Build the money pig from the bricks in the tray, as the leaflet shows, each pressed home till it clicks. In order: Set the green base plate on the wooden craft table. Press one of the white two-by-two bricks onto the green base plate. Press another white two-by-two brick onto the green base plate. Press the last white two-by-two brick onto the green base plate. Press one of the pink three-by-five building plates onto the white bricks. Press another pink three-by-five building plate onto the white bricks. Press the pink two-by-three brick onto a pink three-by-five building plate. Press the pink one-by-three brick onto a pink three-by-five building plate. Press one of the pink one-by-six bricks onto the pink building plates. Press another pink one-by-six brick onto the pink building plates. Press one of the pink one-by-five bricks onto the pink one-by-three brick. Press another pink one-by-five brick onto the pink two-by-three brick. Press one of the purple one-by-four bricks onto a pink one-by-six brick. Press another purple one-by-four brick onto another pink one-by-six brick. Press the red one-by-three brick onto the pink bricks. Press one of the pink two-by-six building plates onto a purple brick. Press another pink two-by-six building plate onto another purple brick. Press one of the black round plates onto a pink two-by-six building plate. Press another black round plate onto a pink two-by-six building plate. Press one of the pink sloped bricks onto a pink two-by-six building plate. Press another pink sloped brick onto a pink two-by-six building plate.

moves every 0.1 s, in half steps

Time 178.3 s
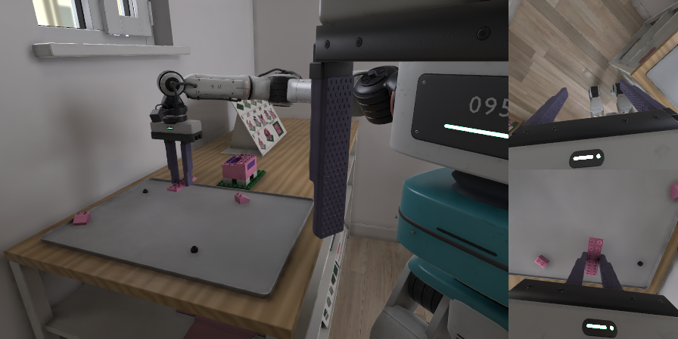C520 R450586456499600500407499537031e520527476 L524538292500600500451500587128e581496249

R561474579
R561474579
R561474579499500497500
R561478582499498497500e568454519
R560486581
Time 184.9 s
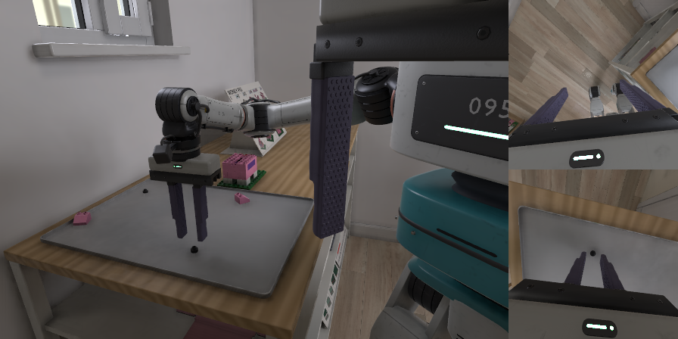C520 R467591393499600500405499530035e503544456 L524538292500600500451500587128e581496249

R500512500498500499485
R502524501
R502528501
R500524500
R500518500
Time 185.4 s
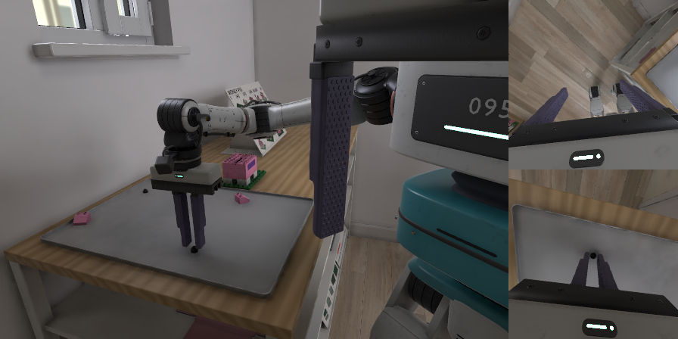C520 R467596393500600500404500530020e504545457 L524538292500600500451500587128e581496249

R500510500
R500504500
hold
hold
R500500500500500500480
hold
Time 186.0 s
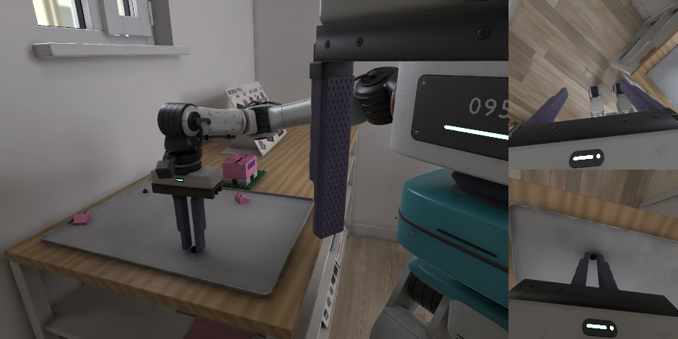C520 R467598393500600500405500530020e504546457 L524538292500600500451500587128e581496249

hold
hold
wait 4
R503492518
R509486540
R514482559
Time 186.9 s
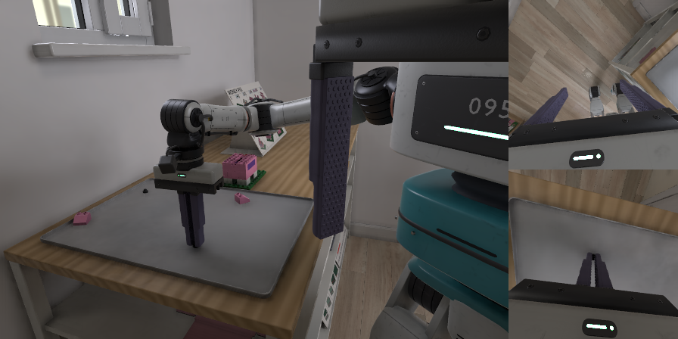C520 R468597397500600500405500530008e506543461 L524538292500600500451500587128e581496249

R518478573501502498500
R522476586
R523474596500502500500
R523474599
R523474599
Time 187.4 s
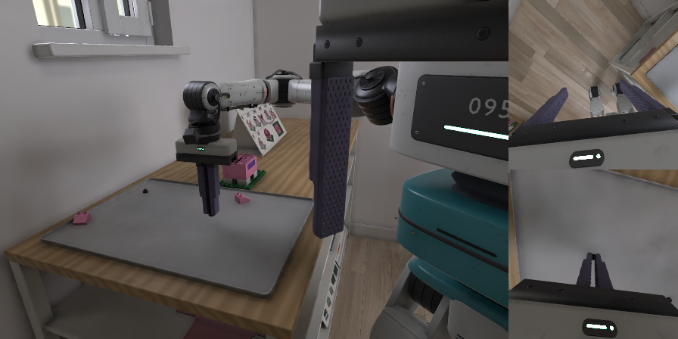C520 R474590421499600500405499531008e523525478 L524538292500600500451500587128e581496249

R524474597501502498500
R523474599
R523474599500502500500e581436519
R523474599
R523474599
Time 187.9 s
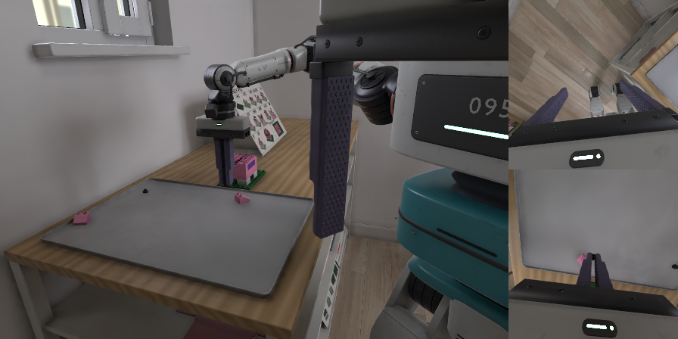C520 R481583449499600499405499532008e546504485 L524538292500600500451500587128e581496249

R523476599501502498500
R523476599
R523476599501502498500
R523484599
R523494599
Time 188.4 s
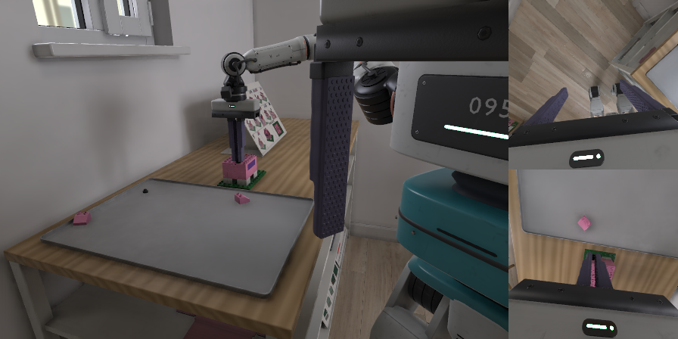C520 R488577476500600499406500534008e561498485 L524538292500600500451500587128e581496249

R522500594502502501500e529504503
R521502584e521508503
R518502568503502499500
R513502554
R507504539
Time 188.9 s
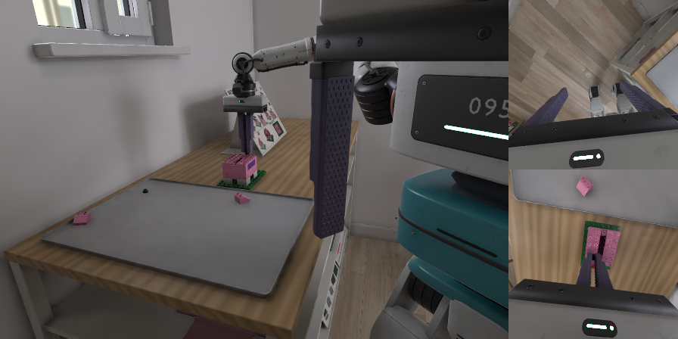C520 R493577497500600500406500535008e567499486 L524538292500600500451500587128e581496249

R506504526
R502504513500502500500
hold
R500500500
hold
hold
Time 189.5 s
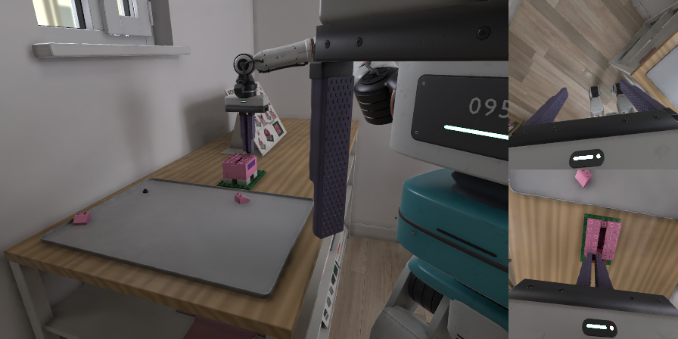C520 R494578501500600500407500536008e567499486 L524538292500600500451500587128e581496249

hold
R500502500500498500500
R501504498
R501504498
R500504500
R500506500
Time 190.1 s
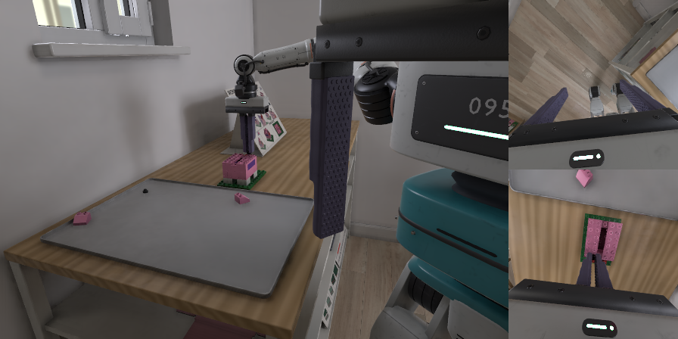C520 R494578501500600500406500535008e567500486 L524538292500600500451500587128e581496249

R500508500
R500514500
R500520500
R500516500
hold
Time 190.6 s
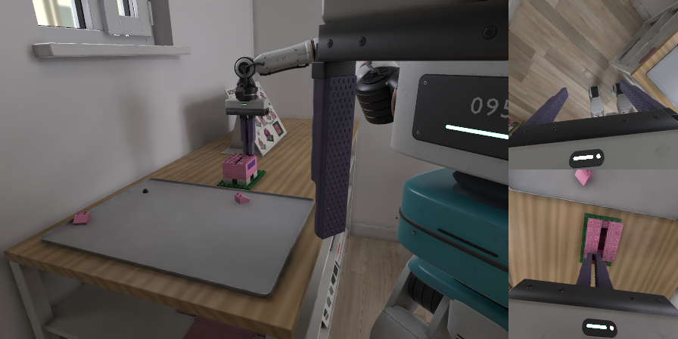C520 R494580501499600500406499535008e567500486 L524538291500600500452500587128e581496249

R500508500
R500504500
R500502500
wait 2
R500502500500500500515
R500502500500500500511
hold
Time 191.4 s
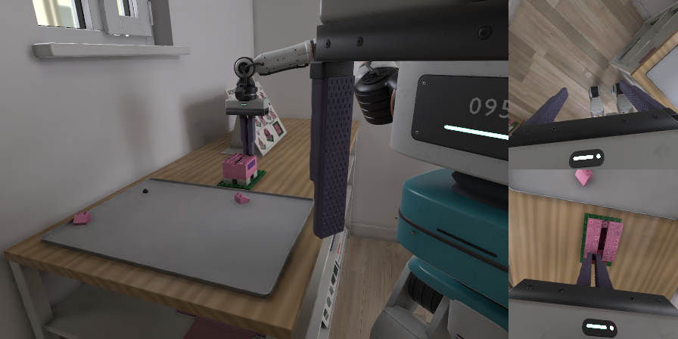C520 R494580501500600500406500535008e567500486 L524538292500600500451500587128e581496249

hold
hold
hold
R500494500
R500480500
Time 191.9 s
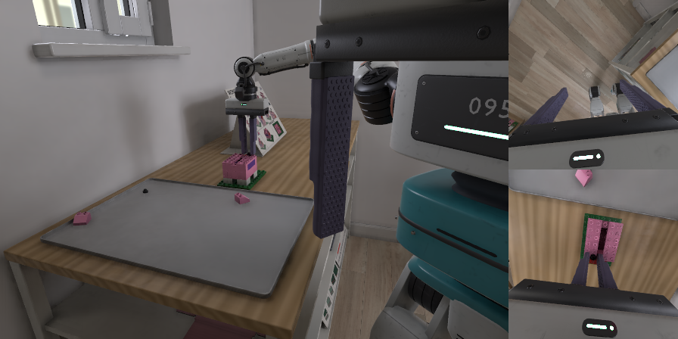C520 R494579501500600500406500535019e567500486 L524538292500600500451500587128e581496249

R490476497500504500500
R474482489497512501500
R453490482495520501500
R436494475494526503500
R422500471493530505500
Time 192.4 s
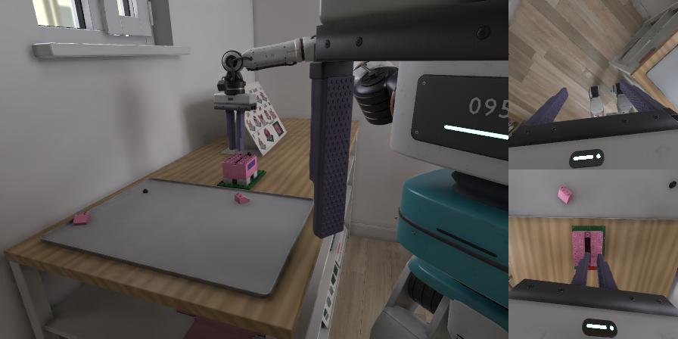C520 R482575496498600496414500551019e559500486 L524538292500600500452500587128e581496249

R411504467493530505500e431530499
R405508464494530506500e423538497
R403514464494532506500
R404516465496532507500
R404516465496530507500
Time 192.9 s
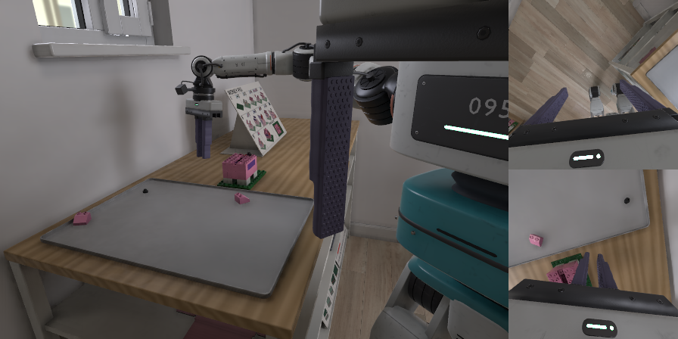C520 R456579487491599491433501574019e539510484 L524538292500600500451500587128e581496249

R402514466495530509500
R402516466497530510500
R403518467498530508500
R402520469498532508500
R407522469498532511500
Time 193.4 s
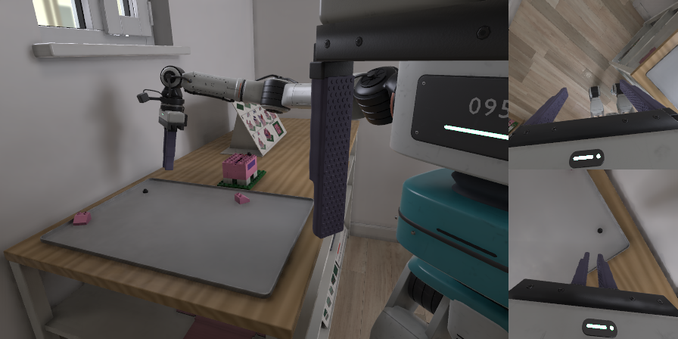C520 R430584478483598490457502590019e516531473 L524538292500600500451500587128e581496249

R415522471498530511500
R427522478499530509500
R440522484501528510500
R457518491502522508500
R471514497501516505500
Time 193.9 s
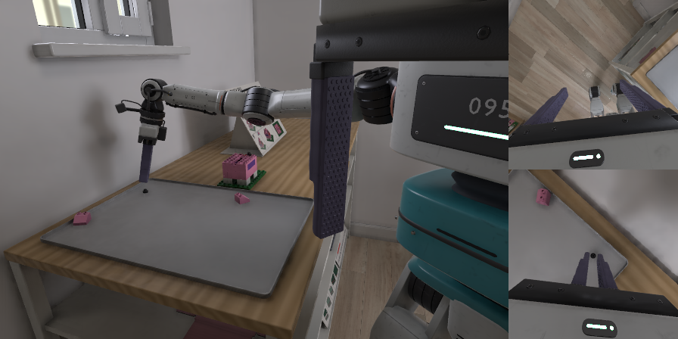C520 R414590472475597494481501598019e504536460 L524538292500600500451500587128e581496249

R483508497501510505500
R493502500
hold
hold
hold
R500512500
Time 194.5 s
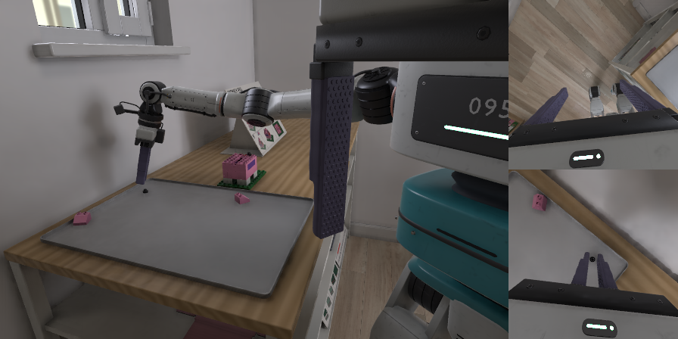C520 R413591472473596496484500599019e504537460 L524538292500600500451500587128e581496249

R500522500
R500524500
R500522500
R500516500
R500510500
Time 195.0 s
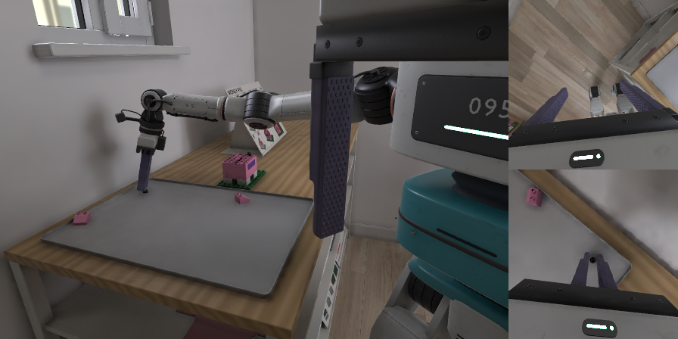C520 R413597472473596496484500599019e504539460 L524538292500600500451500587128e581496249

hold
hold
hold
R500500500500500500481
hold
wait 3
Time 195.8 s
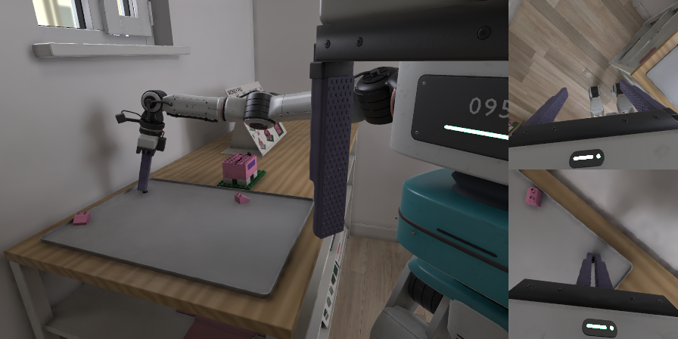C520 R413596472472596496484500599000e504539460 L524538292500600500451500587128e581496249

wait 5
R500502500500500500520
hold
hold
hold
hold
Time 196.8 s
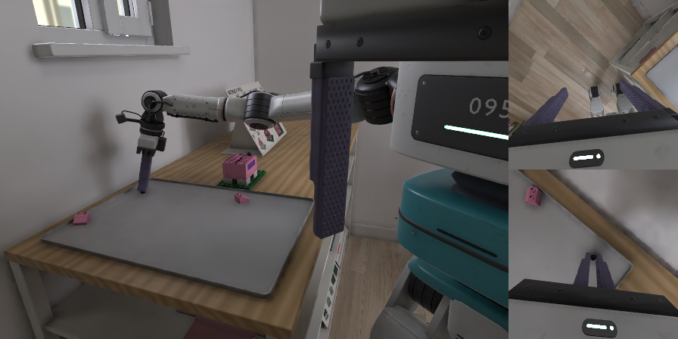C520 R413597472473596496484500599020e505539460 L524538292500600500451500587128e581496249

hold
R498492499
R499482502
R500474500
R500472500
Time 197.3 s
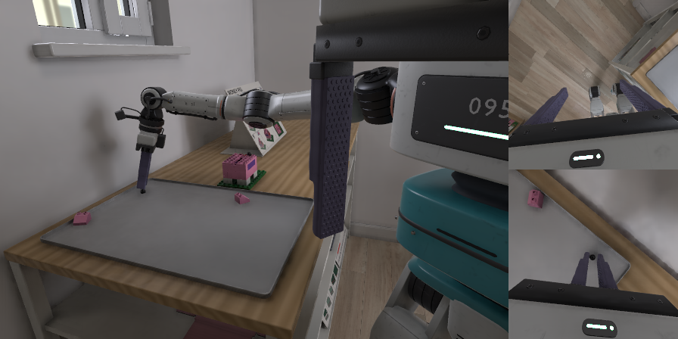C520 R413594472472596496484500599020e504538460 L524538292500600500451500587128e581496249

R500478500
hold
hold
R500500500
hold
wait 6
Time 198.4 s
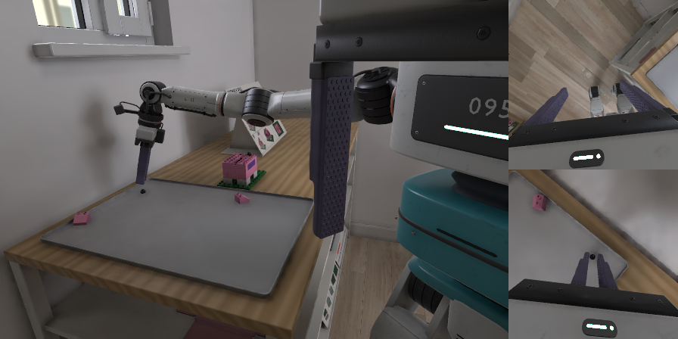C520 R412591472472596496484500599020e504536460 L524538292500600500451500587128e581496249

R496500500500518500500
R490500501500536500500
R491500499500536500500
R496500500500526500500
R497500501500514500500
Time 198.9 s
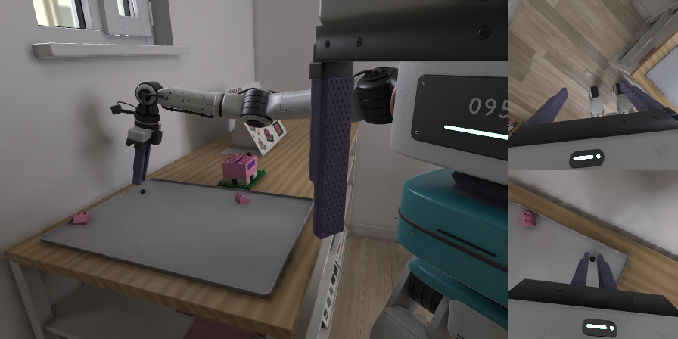C520 R411591472472596502508500600020e503537458 L524538292500600500451500587128e581496249

hold
hold
R500510500
R500522500
R500526500
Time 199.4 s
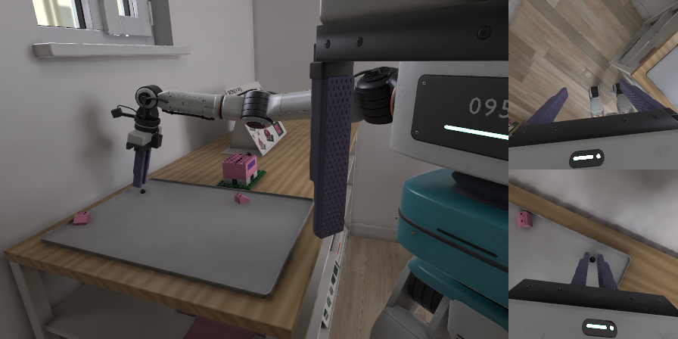C520 R411594472472596503510500600020e503538458 L524538292500600500451500587128e581496249

R500522500
R500514500
R500510500
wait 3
R500500500500500500480
hold
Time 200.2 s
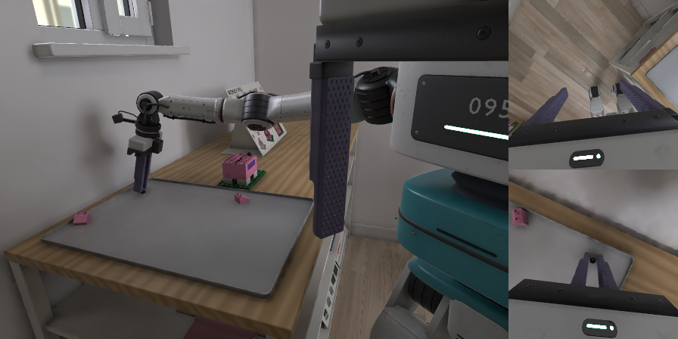C520 R411597472472596503510500600020e503539458 L524538292500600500451500587128e581496249

hold
hold
hold
hold
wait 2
R517492507
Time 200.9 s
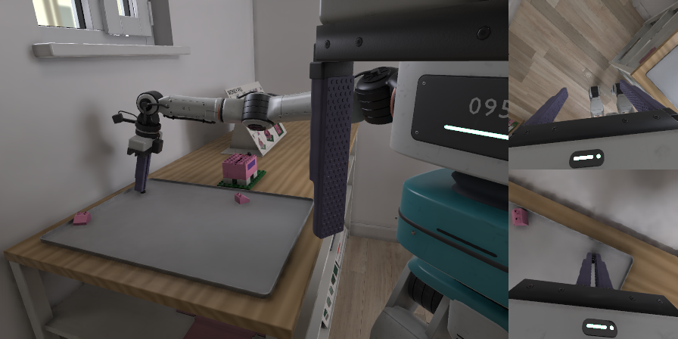C520 R411597472472596503510500600008e503539458 L524538292500600500451500587128e581496249

R533484515
R550478525
R564474530
R576470532
R582468534
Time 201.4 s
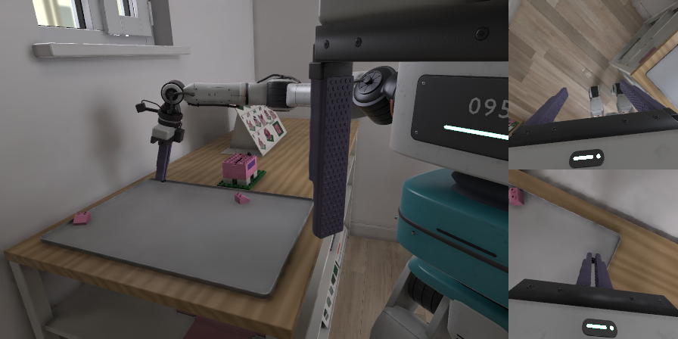C520 R428590480472596504510499599008e520531476 L524538292500600500451500587128e581496249

R585466533e580380546
R584466535e574392527
R586468539e578410517
R588470540
R586468539
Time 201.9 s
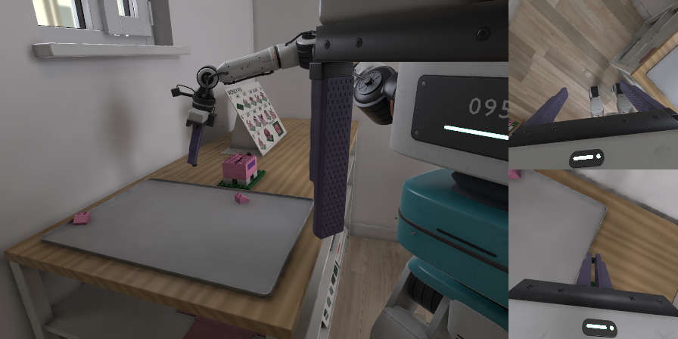C520 R451581490472596503510500600008e542502483 L524538292500600500451500587128e581496249

R585468537
R585472537
R586478539
R580486537
R571494532
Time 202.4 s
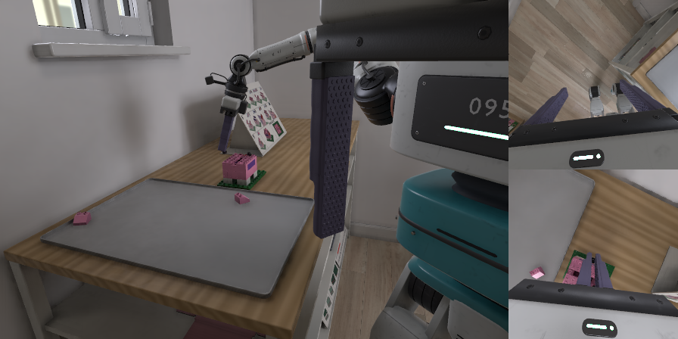C520 R474575499472596503510500600008e563492483 L524538292500600500451500587128e581496249

R559500525
R548502521
R533502515e528504500
R520502509
R512502507501500498500
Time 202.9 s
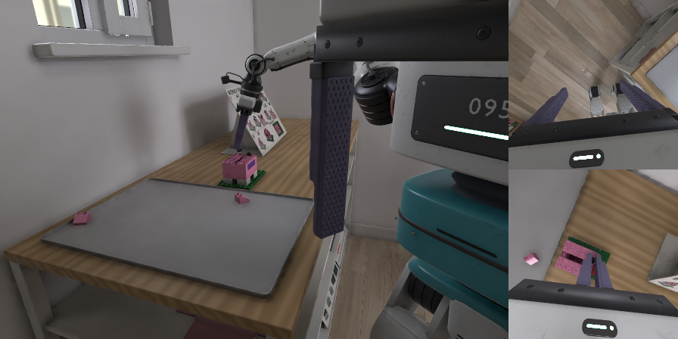C520 R484576503472596503510500600008e573492482 L524538292500600500451500587128e581496249

R503500502
hold
hold
R498506499
R498512499
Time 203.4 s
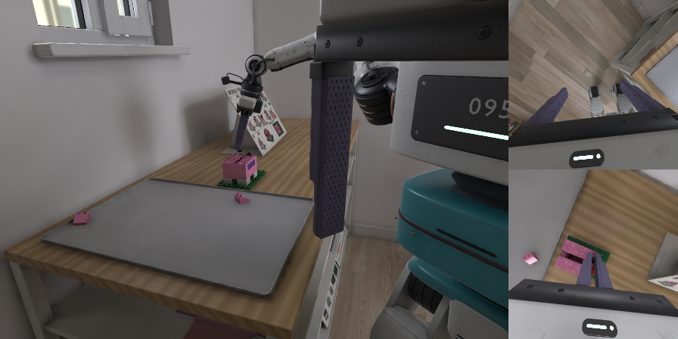C520 R484577504473596503510500600008e573492482 L524538292500600500451500587128e581496249

R499510502
R499506502
R500506500
R500508500
R500514500
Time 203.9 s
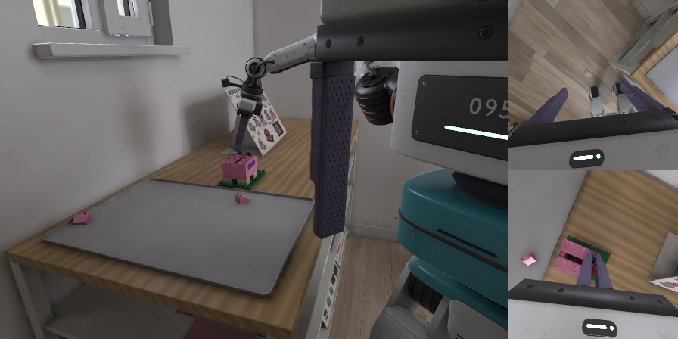C520 R484578504472596503510499600009e572492483 L524538291500600500451500587128e581496249

R500522500
R503522499
hold
R500508500
R500504500
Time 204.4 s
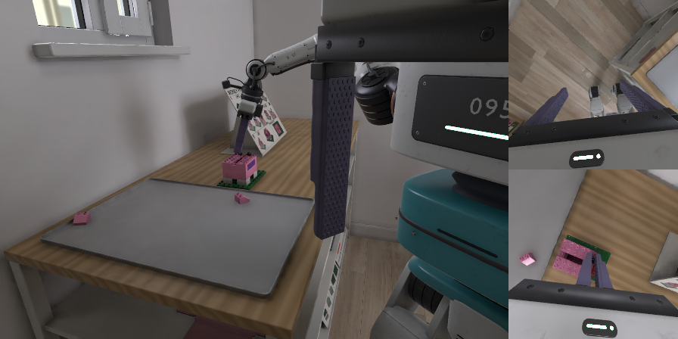C520 R484579504472596503510499600008e572493483 L524538292500600500451500587128e581496249

R500502500
hold
hold
R500502500500500500534
hold
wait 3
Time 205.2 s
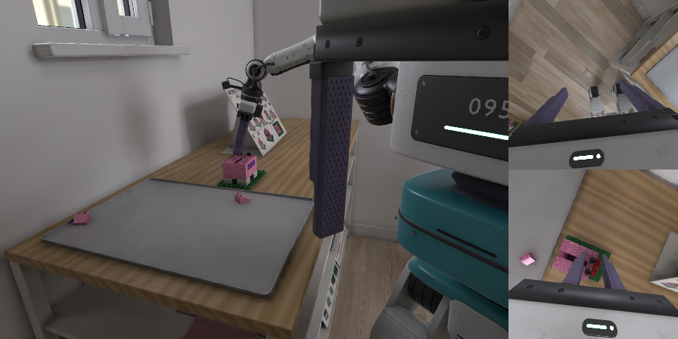C520 R484580504473596503510499600043e572493483 L524538292500600500451500587128e581496249

hold
R500494500
R500484500
R502480489499496497500
R504482470499488495500
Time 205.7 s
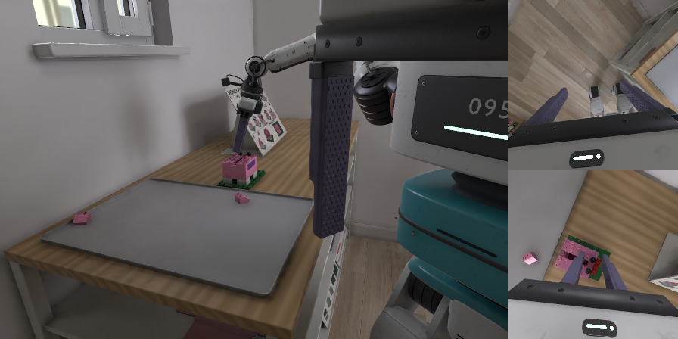C520 R484577503473596503510500600042e573492482 L524538292500600500451500587128e581496249

R505488447500482493500
R508494426502478489500
R510500411501474487500
R510504399501472487500e485494498
R510514395500472488500e477498500
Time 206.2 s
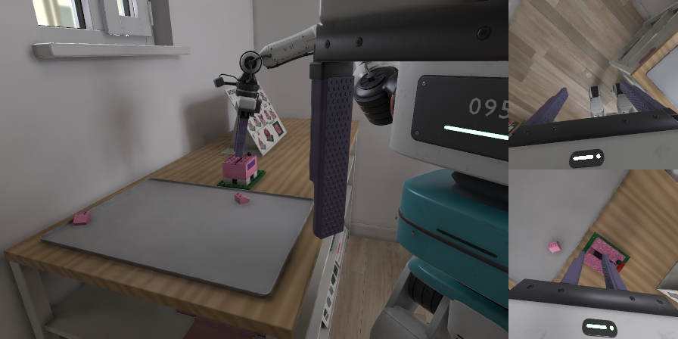C520 R486575482483599499486499599042e570488481 L524538292500600500451500587128e581496249

R511526398500472488500
R511538409503472488500
R508546422503472488500
R508548438503474488500
R508542451502476489500
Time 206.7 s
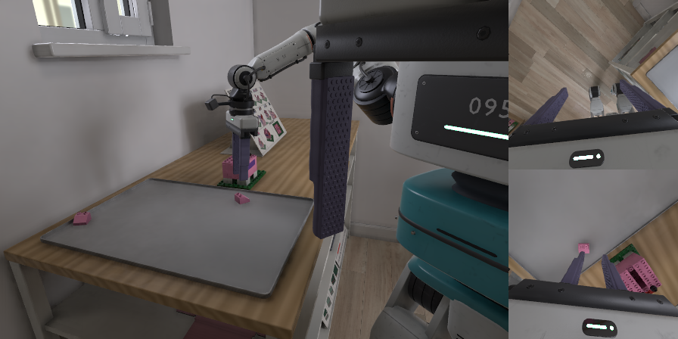C520 R489584460494600498463499593042e558489481 L524538292500600500451500587128e581496249

R505532464502480492500
R504524477503484495500
R501514487
R500506496500498500500
hold
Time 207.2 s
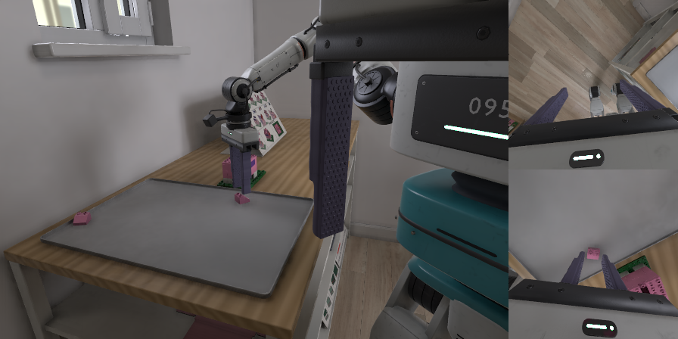C520 R490591452499600500450499587042e551492481 L524538292500600500451500587128e581496249

R500500500
hold
R500506500
R500518500
R500526500
R500526500
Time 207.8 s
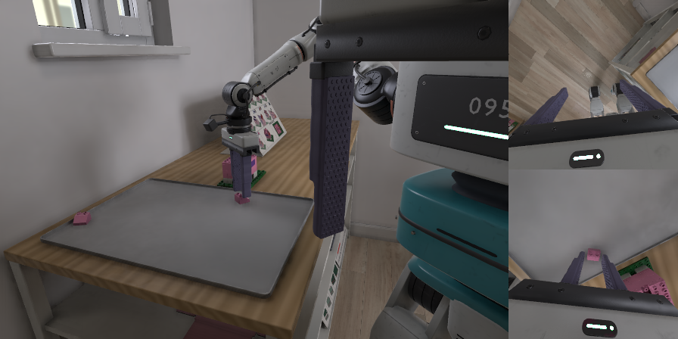C520 R490595452500600500450500587042e550493482 L524538292500600500451500587128e581496249

R500520500
R500514500
hold
R500502500501500498500
hold
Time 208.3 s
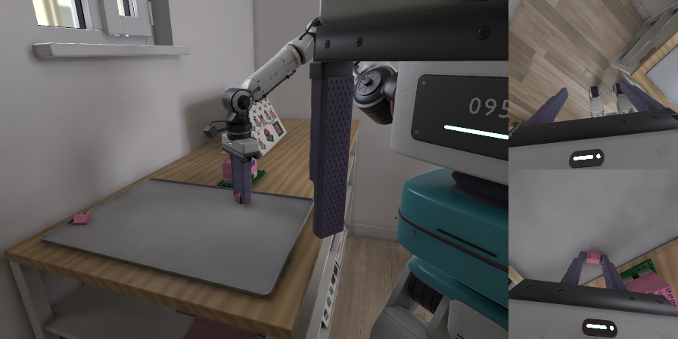C520 R490598452500600500450500587042e548494482 L524538292500600500451500587128e581496249

hold
hold
R499500502500500500460
R499500502500500500460
R500500500500500500460
hold
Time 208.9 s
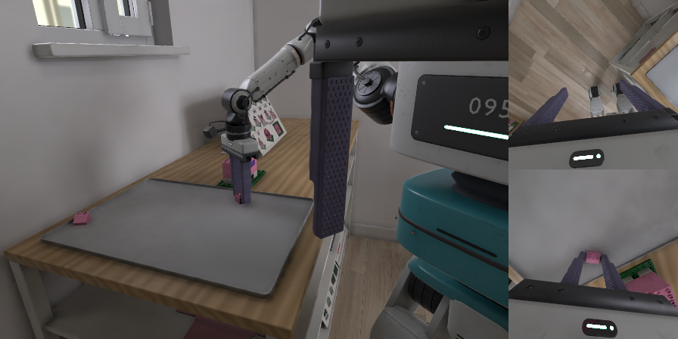C520 R490598452500600500450500587032e548494482 L524538292500600500451500587128e581496249

R500500500499500502468
R500500500
hold
hold
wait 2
R501484510501492498500
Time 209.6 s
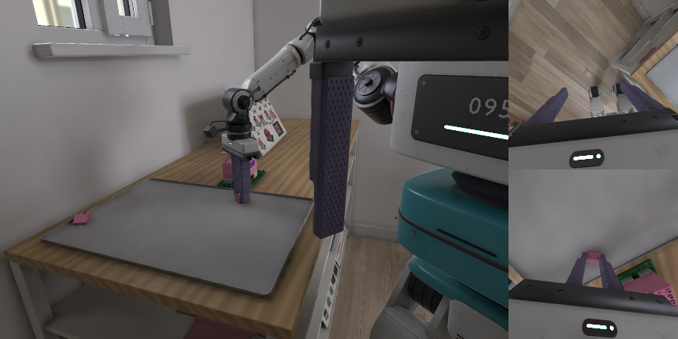C520 R490598452500600500450500587031e548494482 L524538292500600500451500587128e581496249

R502468524501482498500
R502452536500476500500
R503442546500472500500
R506432554500470500500
R506430561500468500500
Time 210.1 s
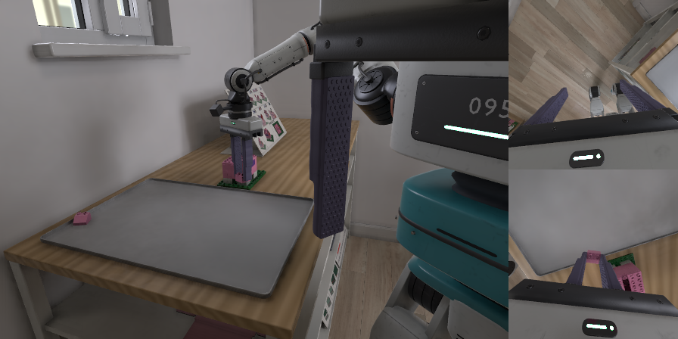C520 R491584463499600500432499573031e559489481 L524538292500600500451500587128e581496249

R508448574500468500500e539504504
R508472586501470498500e530514508
R507490587501470498500
R507496580501470498500
R506498566502470501500
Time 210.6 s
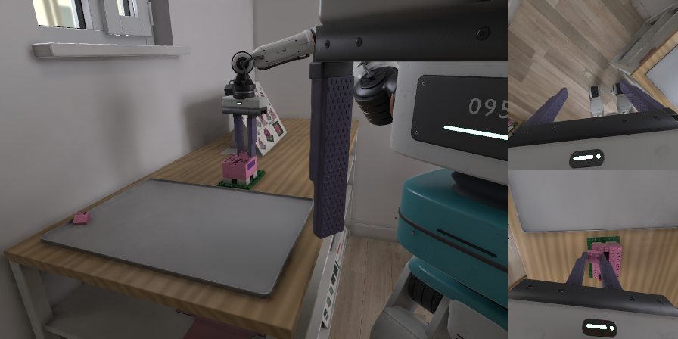C520 R493576485500600499413500550031e566492483 L524538292500600500451500587128e581496249

R504500553502472501500
R503502539503480499500
R502502524501488498500
R500502512500494500500
hold
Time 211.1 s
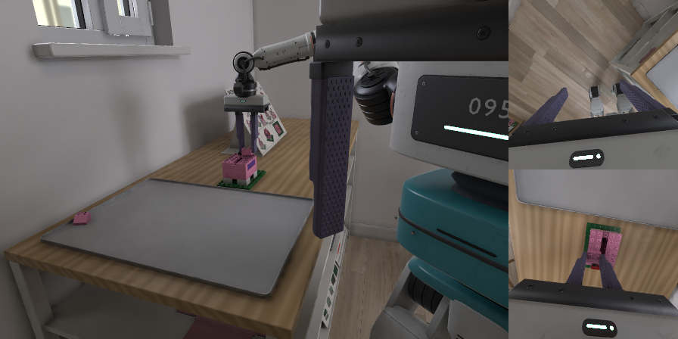C520 R494577494500600500406500535031e567495484 L524538292500600500451500587128e581496249

R500500500
hold
hold
R501506498
R499510497
R498510499
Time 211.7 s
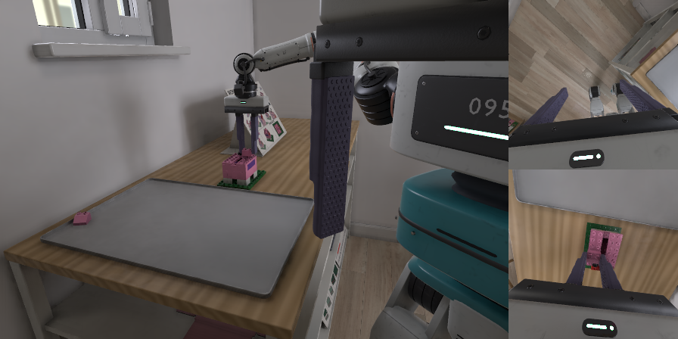C520 R494578494500600500406500535031e567495484 L524538292500600500451500587128e581496249

R500506500
R499504502
R499504502
R500516500
R500526500
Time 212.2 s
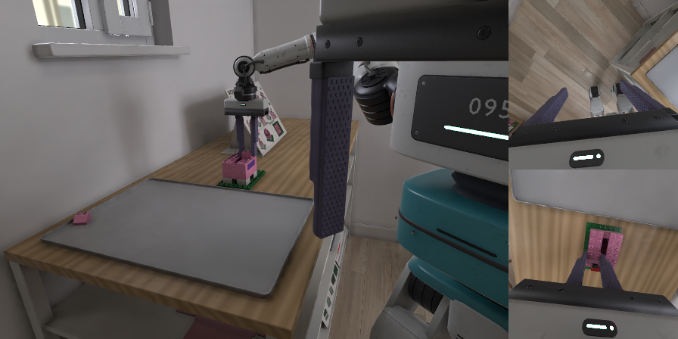C520 R494579494499600500406500535031e567495484 L524538292500600500451500587128e581496249

R500524500
hold
R500512500
R500504500
hold
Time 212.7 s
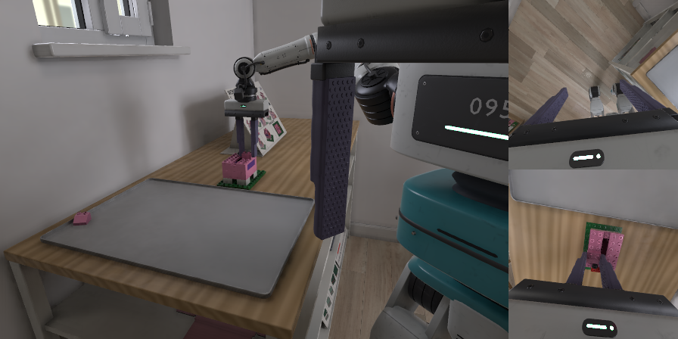C520 R494580494499600500406499535031e566495484 L524538291500600500451500587128e581496249

R500502500
hold
hold
R500502500500500500514
R500502500500500500511
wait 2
